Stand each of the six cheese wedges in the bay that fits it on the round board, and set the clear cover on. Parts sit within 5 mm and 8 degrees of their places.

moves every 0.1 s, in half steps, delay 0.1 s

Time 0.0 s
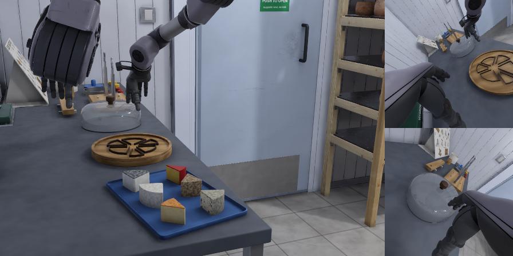C518 R450597623500600500466500594096t515488623i526605624m505606625r484606622l460602603e517501566 L419571531500600500534500406096t515512623i526395624m505394625r484394622l460398603e448529430

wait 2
Lr501511501l500502501
Lr504542494l505524507
Lr505562467l511553495
Lr503548448l512559467
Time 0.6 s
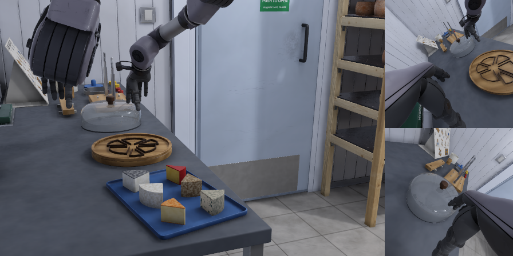C518 R450597623500600500466500594096t515488623i526605624m505606625r484606622l460602603e517501566 L419571531500600500534500406096t515512623i526395624m505394625r488440612l467428609e448529430

Lr501520459l507536454
Lr500503479l501508467
Lr500500492l499498486
Ll500499494
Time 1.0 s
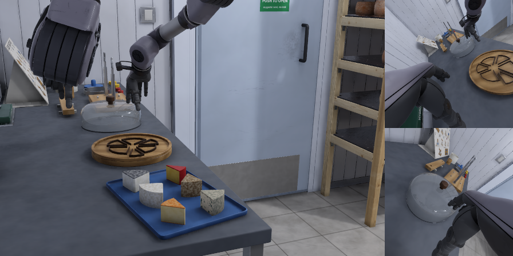C518 R450597623500600500466500594096t515488623i526605624m505606625r484606622l460602603e517501566 L419571531500600500534500406096t515512623i526395624m505394625r489460568l473462563e448529430

R500494500e500494500 L500494500
R500480500e500480500 L500480500e500480500
R500462500e498460502 L500464500e500464500
R500454500e498448504 L500454500e500456500
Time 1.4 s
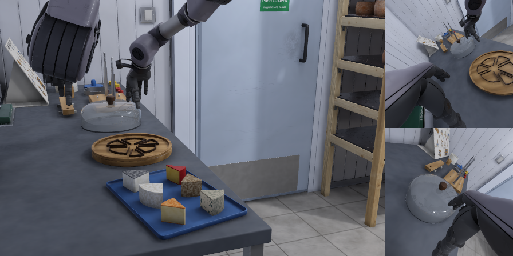C518 R450592624500600500466500594096t515488623i526605624m505606625r484606622l460602603e517496566 L419567531500600500534500406096t515512623i526395624m505394625r489460567l473462560e448525430

R500456500e498452502 L500456500e500456500
R500466498e504472496 L500466500e502464500
R500480500e503486494 L500482500e502478500
Re502498498
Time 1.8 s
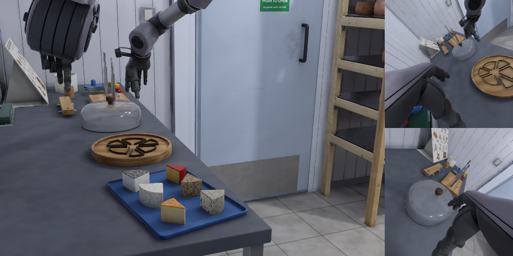C518 R450585623500600500466500594096t515488623i526605624m505606625r484606622l460602603e517489566 L419560531500600500534500406096t515512623i526395624m505394625r489460567l473463560e449517430

R502502500
hold
hold
hold
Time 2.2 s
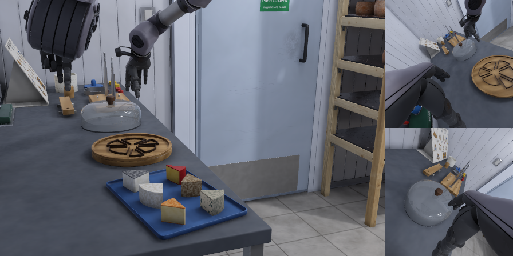C518 R450585623500600500466500594096t515488623i526605624m505606625r484606622l460602603e517489566 L419560531500600500534500406096t515512623i526395624m505394625r489460567l473463560e448518430

B500495502
B501486506
B501475511
B502464515
B503453519
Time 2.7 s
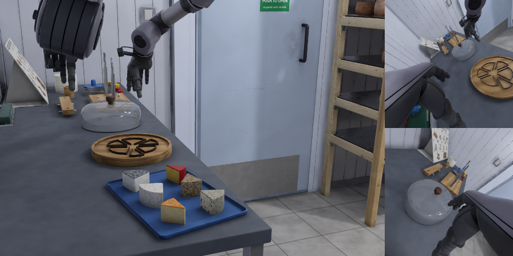C518 R453585624500600500464500593096t515488623i526605624m505606625r484606622l460602603e523489570 L424560531500600500536500407096t515512623i526395624m505394625r489460567l473463560e458518431

B504445522
B504438525
B504434528
B505431529
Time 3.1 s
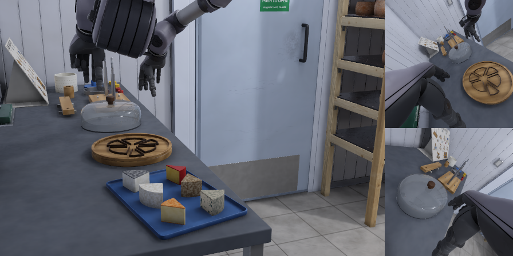C518 R465585629500600500458500591096t515488623i526605624m505606625r484606622l460602603e540489580 L442560534500600500542500409096t515512623i526395624m505394625r489460567l473463560e485517437

B505431529
B505430529
B505433528
B505438526
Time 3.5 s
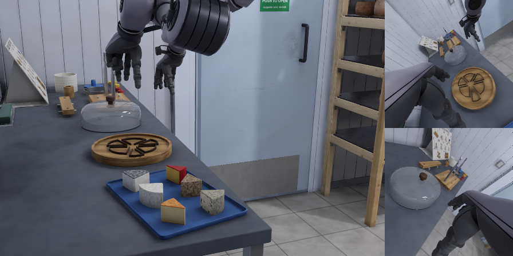C518 R480585636500600500451500587096t515488623i526605624m505606625r484606622l460602603e558489593 L465560540500600500549500413096t515512623i526395624m505394625r489460567l473463560e515518446

B504444524
B503449521
B502458517
B502469513
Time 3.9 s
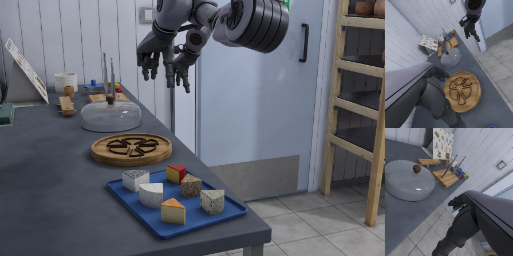C518 R491585643500600500445500584096t515488623i526605624m505606625r484606622l460602603e571489604 L483560546500600500555500416096t515512623i526395624m505394625r489460567l473463560e537518455

B501480509
hold
hold
hold
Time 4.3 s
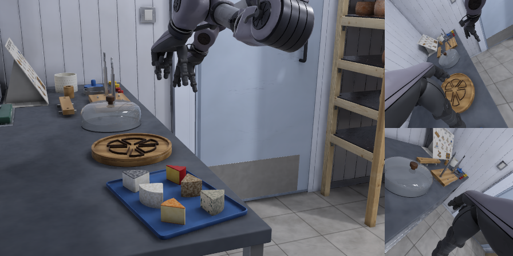C518 R494585645500600500443500582096t515488623i526605624m505606625r484606622l460602603e574489607 L488560547500600500557500418096t515512623i526395624m505394625r489460567l473463560e542518457

hold
hold
hold
L501504490500494500500t500499500i500501500m500501500
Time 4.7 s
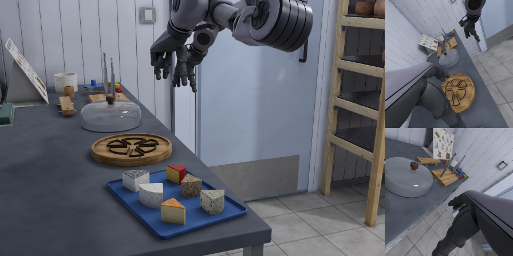C518 R494585644500600500443500582096t515488623i526605624m505606625r484606622l460602603e573489606 L487560547500600500557500418096t515512623i526395624m505394625r489460567l473463560e542518457

L501510476500486500500t500496501i500504501m500505500
L502524445500466500500t500493501i499507501m500508500
L501536417500448500500t500490501i499509501m500510500
L505546393500434500500t500489500i499510500m500510500
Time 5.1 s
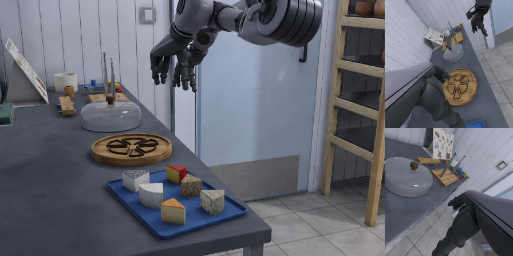C518 R494585645500600500443500582096t515488623i526605624m505606625r484606622l460602603e573489606 L488564537500600500573500432087t515504624i525403626m505402625r489460567l473463560e547513450

L506550383500428500500t500489500i499510500m500511500
L505554377500424500500t500490500i499510500m500511500
L503552379498424502500t500494500i500504500m500505500
L503552377498422502500t500495500i500503500m500504500
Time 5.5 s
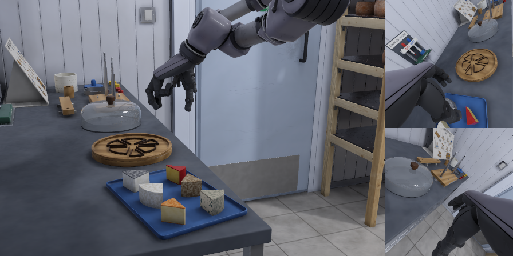C518 R494585644500600500443500582096t515488623i526605624m505606625r484606622l460602603e574489606 L488575513500600500598500478062t515492624i524415626m505415625r489460567l473463560e554503440

L505552379500424500500i500500499r500500499
L503552379500424500500t500488499i500505499m500506499r500500498l500500498
L503552377498422500500t500499500i500501500m500501500r500500499l500499500
L503552379498422500500i500501500r500500501l500500501
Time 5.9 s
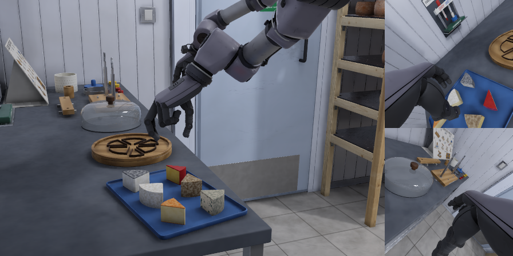C518 R494585644500600500443500582096t515488623i526605624m505606625r484606622l460602603e574489606 L489585488500600501595500531051t515484624i524417625m505419625r489460565l473462559e554498436

L503550379498424500500r500500501l500500501
L503544393498432500500
L503538413498444500500
L502528438500460500500
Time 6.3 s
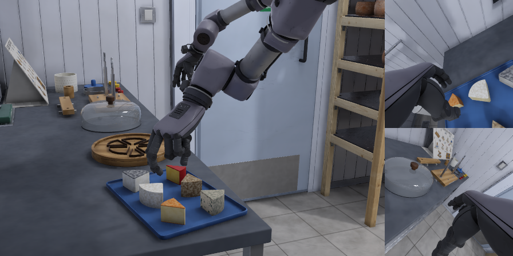C518 R494585644500600500443500582096t515488623i526605624m505606625r484606622l460602603e574489606 L490595466500600500570500572056t515489624i524417625m505417625r489460566l473462560e550496435

L502516460500474498500
L500508480498486498500
L499504494
hold
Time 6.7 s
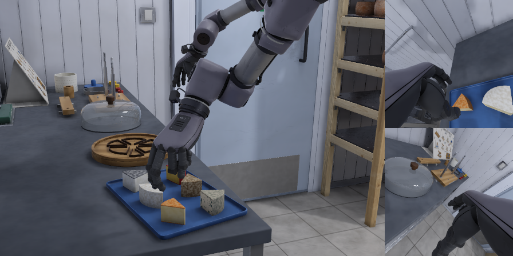C518 R494585645500600500443500582096t515488623i526605624m505606625r484606622l460602603e573489606 L490597460500600500560500580056t515489624i524417625m505417625r489460566l473462560e548496435

L502500500500500500500
hold
hold
L502508502t500498500i500502500m500502500
L504520502500502500500t500496500
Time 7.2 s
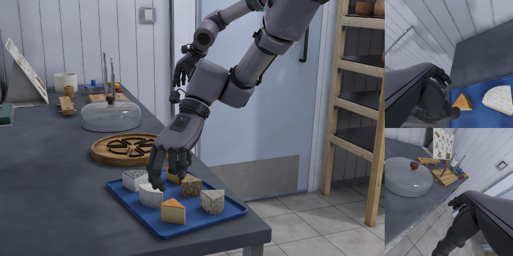C518 R494585644500600500443500582096t515488623i526605624m505606625r484606622l460602603e573489606 L490597460500600500560500580056t515488624i524418625m505418625r489460566l473462560e548496435

L506544501t500492499i500504500m500503499r500500498l500500498
L504560502500502500500t500499500i500501500m500501500r500499500l500501500
L504564504t500502500r500500501l500500501
L502556502t500501500i500501500m500501500r500500501l500500501
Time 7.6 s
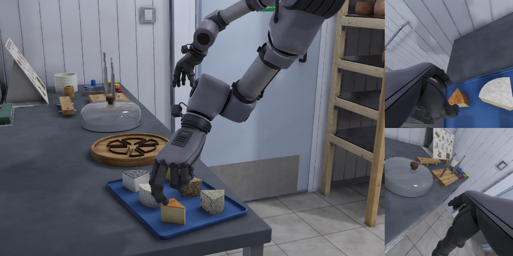C518 R494585645500600500443500582096t515488623i526605624m505606625r484606622l460602603e573489606 L491608461500600500561500579050t515485624i523420625m505420625r489460566l473463559e552504442

L500536500t500498500m500501500
L498518500t500493500i500503500m500503500r500500498l500500498
Lt500499500i500500501m500500501r500501500l500500499
Lt500502500i500500501m500501500r500500501l500500501
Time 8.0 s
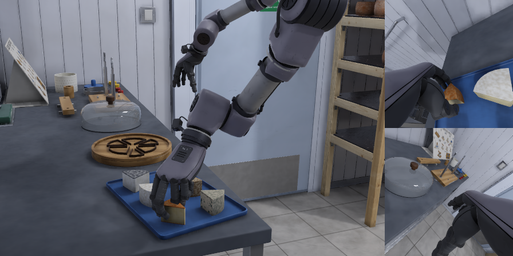C518 R494585644500600500443500582096t515488623i526605624m505606625r484606622l460602603e573489606 L491613461500600500561500579046t515482624i523421626m505421626r489460566l473463559e553508445

Lt500500501i500502500m500502500r500500501l500500501
Lt500495501i499506500m500506500
Lt500491500i499508500m500508500
Lt500489500i499510500m500510500
Lt500489500i499510500m500510500
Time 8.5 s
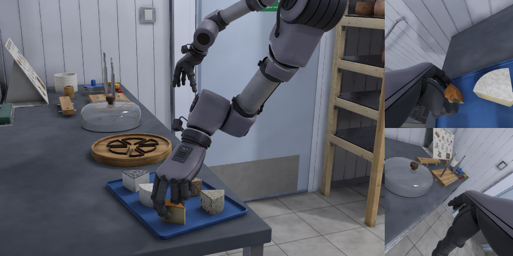C518 R494585644500600500443500582096t515488623i526605624m505606625r484606622l460602603e573489606 L491613461500600500561500579033t515477625i523428626m505428625r489460566l473463560e553508445

Lt500501500i500502500m500511500
Lt501496499i500505499m500500499
Lt501490497i499507498m500499499r500500499l500500499
Lt501484496i499508498m500500498r500500497l500500497
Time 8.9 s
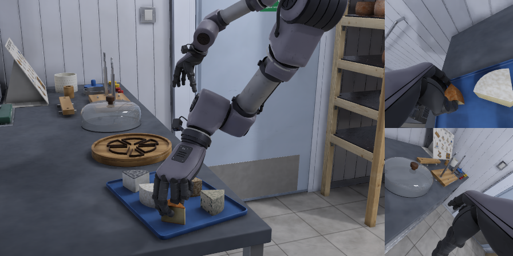C518 R494585644500600500443500582096t515488623i526605624m505606625r484606622l460602603e574489606 L491613461500600500561500579028t515476625i522431626m505436625r489460566l473463560e553508445

Lt501485496m500504498
Lt502487497i499510498r500500497l500500497
Lr500500497
Lr500500497l500500498
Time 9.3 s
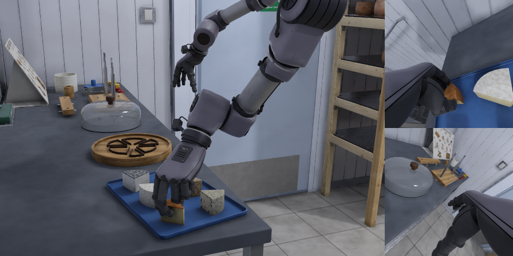C518 R494585644500600500443500582096t515488623i526605624m505606625r484606622l460602603e574489606 L491613461500600500561500579026t514473624i522430626m505435624r489460563l473462556e553508445

hold
Lr500499497l500499498
L500498498
L500488498r500499497l500499498
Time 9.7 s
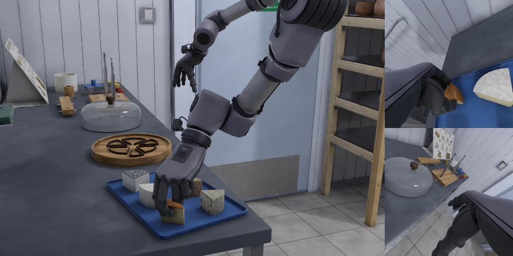C518 R494585644500600500443500582096t515488623i526605624m505606625r484606622l460602603e573489606 L491613461500600500561500579026t514474624i522430626m505435624r488459559l473462554e553508445

L500474500
L498446504500502500500
L497426514500508500500t503487497r500499499l500499499
L492434539500520500500
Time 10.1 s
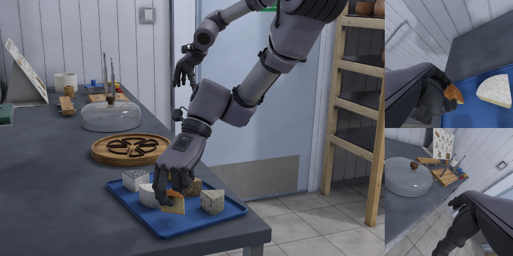C518 R494585645500600500443500582096t515488623i526605624m505606625r484606622l460602603e573489606 L491605461500600500562500578026t514474624i522430626m505435624r488459557l473461552e552504442

L486454574500534500500
L479478605500546500500
L475492623500556500500
L473498631502560500500
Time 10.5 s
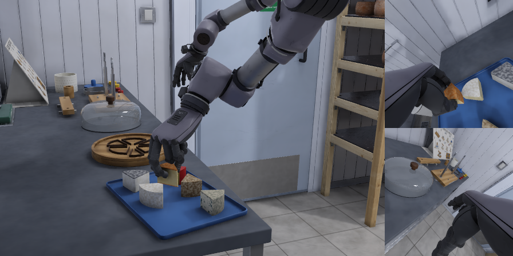C518 R494585644500600500443500582096t515488623i526605624m505606625r484606622l460602603e573489606 L487597481500600499583500555026t515474625i522430626m505436624r488458556l472460551e554505443

L473500631502562500500
L473500629502562500500
L472500634502562500500
L473500631502562502500
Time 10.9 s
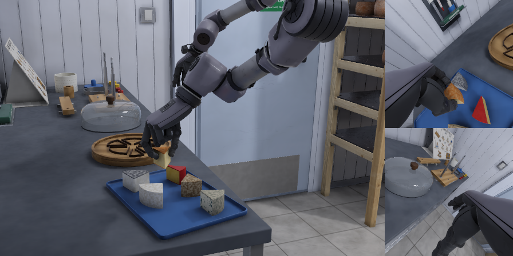C518 R494585644500600500443500582096t515488623i526605624m505606625r484606622l460602603e573489606 L482597508501600500599499514026t515474625i522430626m505436624r488458556l472460551e555516455

L473500629500560502500
L475500627500560500500
L472500634502562500500
L473500629502562500500
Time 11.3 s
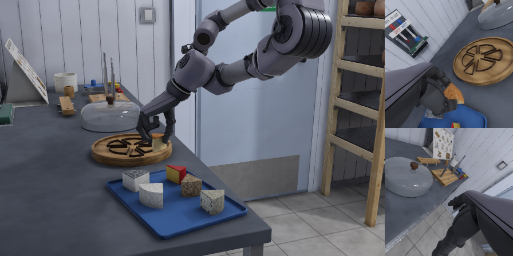C518 R494585645500600500443500582096t515488623i526605624m505606625r484606622l460602603e573489606 L476597535500600500596500471026t515474625i522430626m505436624r488458556l472460551e552525470

L473500629502562500500
L473498631500562500500
L475498625500558500500
L478498613500554498500
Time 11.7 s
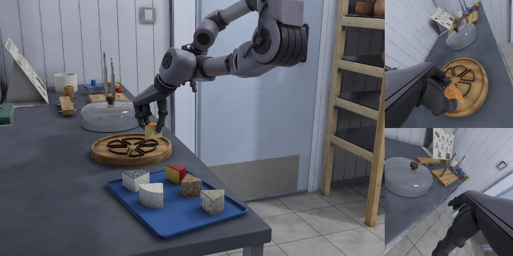C518 R494585644500600500443500582096t515488623i526605624m505606625r484606622l460602603e573489606 L471597562500600500575500434026t515474625i522430626m505436624r488458556l472460551e544531488

L480500597500546498500
L485500568502534500500
L492500541502520500500
L496500519500510500500
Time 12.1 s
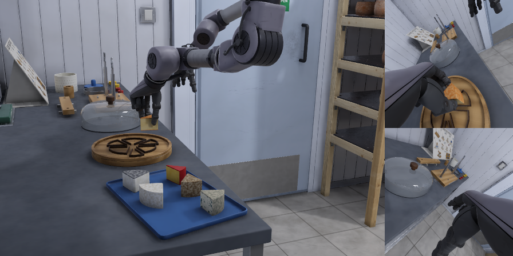C518 R494585645500600500443500582096t515488623i526605624m505606625r484606622l460602603e573489606 L468597577500600501557500418026t515474625i522430626m505436624r488458556l472460551e537532499

L499500508500504500500
hold
hold
hold
